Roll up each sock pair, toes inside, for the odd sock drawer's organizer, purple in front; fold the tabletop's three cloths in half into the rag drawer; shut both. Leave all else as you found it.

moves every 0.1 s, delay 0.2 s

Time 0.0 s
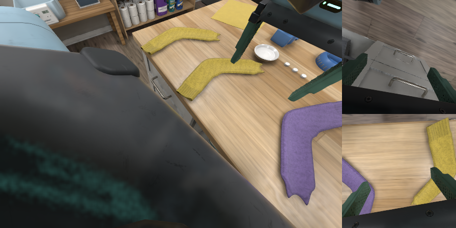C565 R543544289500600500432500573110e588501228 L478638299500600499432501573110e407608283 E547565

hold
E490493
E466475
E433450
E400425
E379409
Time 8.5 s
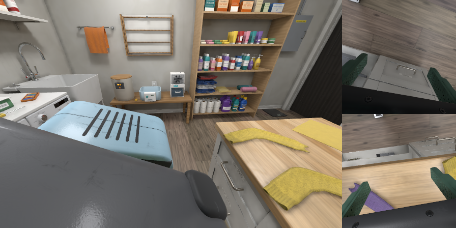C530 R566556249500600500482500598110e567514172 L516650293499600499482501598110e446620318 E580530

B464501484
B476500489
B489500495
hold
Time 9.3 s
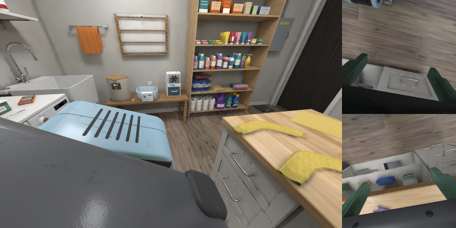C530 R566556249500600500482500598110e570514174 L516650293499600499482501598110e448620318 E580530

hold
hold
E495501
E475503
E443506
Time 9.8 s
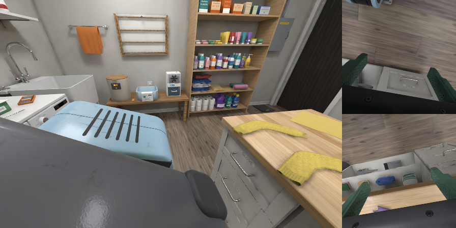C530 R565556249500600500482500598110e571514174 L516650293499600499482501598110e448620318 E580530

E409510
E384513
E375514
E384513
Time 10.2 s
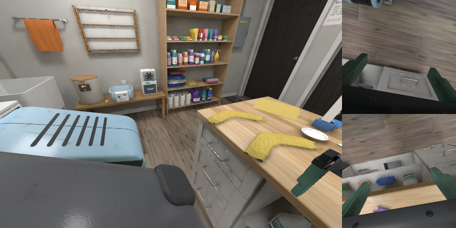C532 R555555269500600500451500587110e584513199 L494650294500600499452501588110e422619297 E561532

E410510
E446506
hold
hold
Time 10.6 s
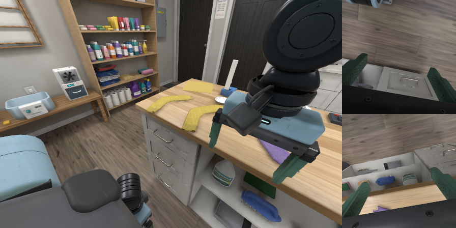C535 R532554288500600500419500559110e588512237 L467649286500600499420501560110e400618258 E537535

hold
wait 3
E498500
E482500
E453500
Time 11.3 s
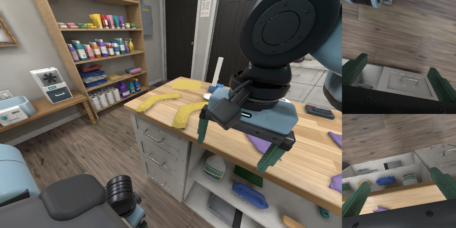C535 R530554289500600500418500557110e587512239 L465648285500600499418501557110e399618255 E535535

E419500
E389500
E369500
E360500
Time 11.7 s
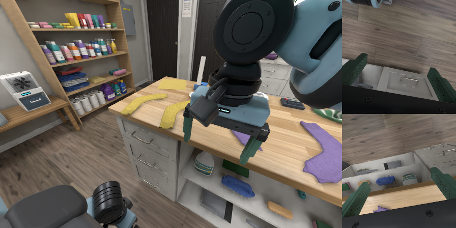C535 R516554294500600500407500537110e583512258 L453648276500600499407501538110e395618232 E522535

E365500
E384500
E414500
E450500
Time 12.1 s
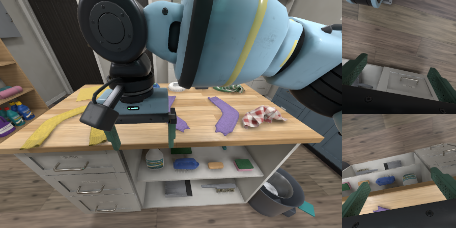C535 R481554293500600500401500486110e556512295 L435648246501600499401501487110e407618179 E492535

hold
hold
hold
hold
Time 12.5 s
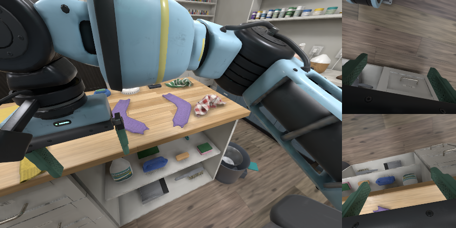C535 R462554285500600500409500458110e534512308 L433648226501600500409501458110e425618154 E475535

hold
hold
L497501501502498500500e497498497
L494501503504496499495e495495495
L491502506506492497500e499495492
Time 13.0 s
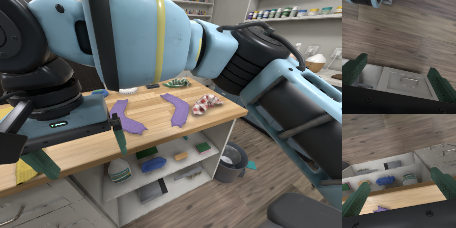C535 R462554284500600500410500457110e533512309 L432648226501600501410501456110e425617153 E475535

L488503509508489497492
L486504510510487497500
L484504510511487496496
L483504510511487496500
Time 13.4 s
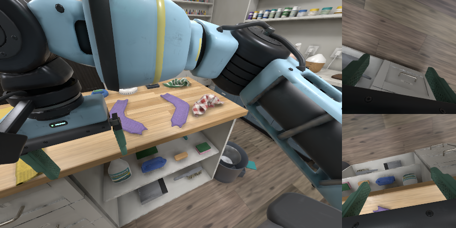C535 R462554284500600500410500457110e534512309 L428649229504599510416509446102e425616150 E475535

L483504511511486496496
L483504511511486497500
L483503511511486497497
L482503510511486496500
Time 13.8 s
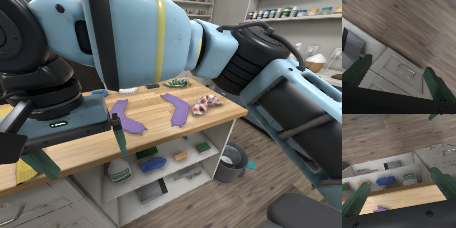C535 R462554284500600500410500457110e534512309 L421651233506596527430524432094e431616145 E475535

L483503510510486496496
L483503510510486497500
L482503510511486497496
L482503509511486497500
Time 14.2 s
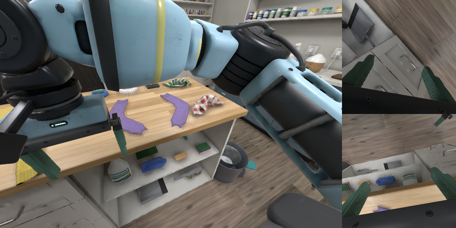C535 R462554284500600500410500457110e534512309 L413653238504590543447538424087e438616144 E475535

L482502509511486496496
L482502510511487496500
L481503510511487497497
L482503510511486497500
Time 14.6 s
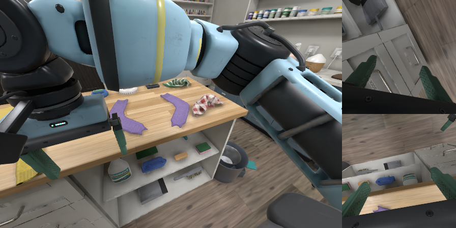C535 R462554284500600500410500457110e534512309 L404654242497581559469555423079e446618146 E475535

L482502509511486496496
L482502509510486496500
L481502509510486497496
L481502510511486497500
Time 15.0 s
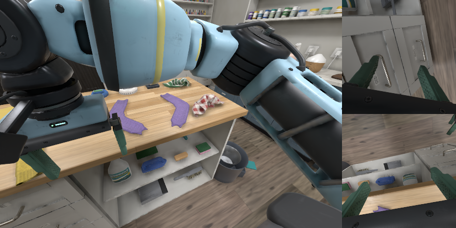C535 R462554284500600500410500457110e534512309 L396655246488571569488568428072e452621150 E475535

L481502509511486496497
L481502509511486496500
L481503508510486497496
L482503507510487497500
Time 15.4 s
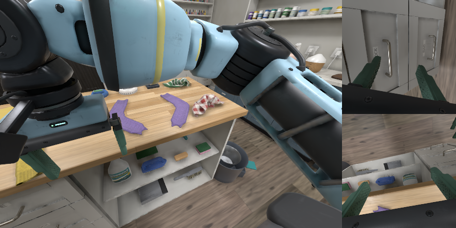C535 R462554284500600500410500457110e534512309 L389656250478562576504578438065e456623155 E475535

L483502506509488497500
L487501505507491498500
L492501504504494499500
L496501502502497499500
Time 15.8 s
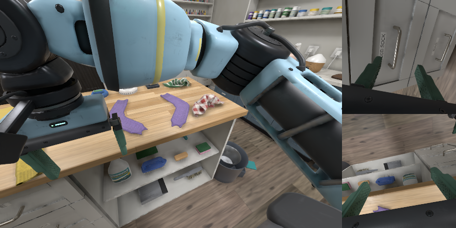C535 R462554284500600500410500457110e534512309 L381657253465551579519586452061e460625163 E475535

hold
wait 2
E507500
E528503
E558506
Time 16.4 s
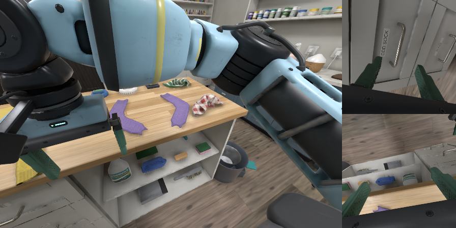C535 R462554284500600500410500457110e534512309 L380658254464550579521587454061e460625165 E475535

E592510
E619513
E638515
E644515
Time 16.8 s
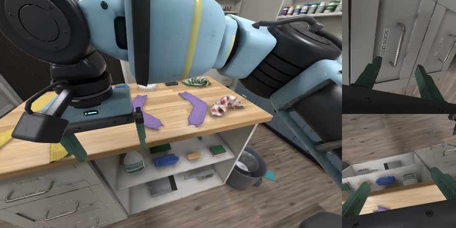C537 R478553293500600500402500483110e554511297 L391657285486550585508586450061e445625178 E490537

E639515
E620513
E591510
E555506
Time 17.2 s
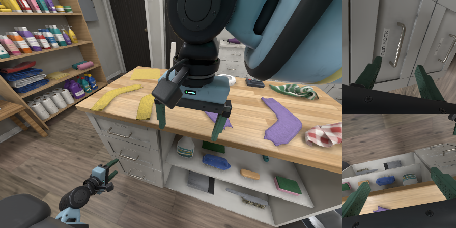C540 R515552295500600500407500536110e582510260 L436656334532550580482586453061e427623214 E521540

hold
hold
hold
hold
